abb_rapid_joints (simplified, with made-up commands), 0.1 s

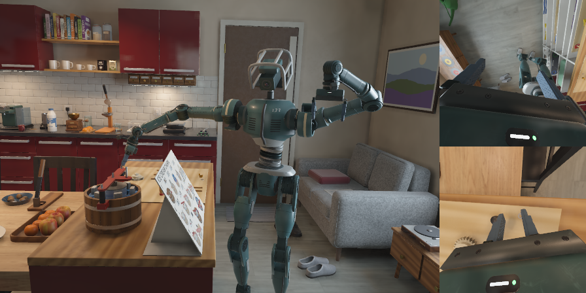R joints 58 92 -92 51 -69 41 4, 289 -817 64, 26 -31 -91, -76 -65 1, 34. L joints 155 67 -117 108 -56 115 -137, 323 339 424, 0 0 -100, 0 -100 0, 110. Torso joints 481. Base. Camera 1783 475 564, -90 -39 -20, -41 91 3
T_ROB_R: MoveAbsJ [58.3,92.2,-91.6,51.0,-69.0,41.5,4.5], v10, fine, tool0;
T_ROB_R: g_MoveTo 34.5;
T_ROB_L: MoveAbsJ [155.4,67.4,-116.9,108.2,-55.9,114.9,-137.2], v10, fine, tool0;
T_ROB_L: g_MoveTo 110.0;
Set_torso [480.9];
Set_base [0.0,0.0,0.0];

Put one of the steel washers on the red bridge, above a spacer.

T_ROB_R: MoveAbsJ [56.1,89.9,-94.0,46.9,-62.5,38.7,0.5], v200, fine, tool0;
T_ROB_L: MoveAbsJ [155.4,67.4,-116.9,108.3,-55.9,114.9,-137.2], v10, fine, tool0;
